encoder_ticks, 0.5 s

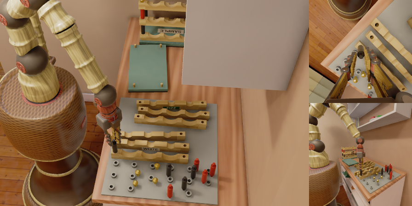R joints 25 -6 44 109 1 32 10, 406 -169 133, 2 1 -100, 58 81 1, 21. Torso joints 234. Base. Camera 780 -1079 1484, -14 64 -76, 98 21 -1
2330,1983,2546,3293,2064,2408,2159,21,234,0,0,2048

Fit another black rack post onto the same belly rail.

2326,1978,2523,3283,2062,2446,2164,28,234,0,0,2048
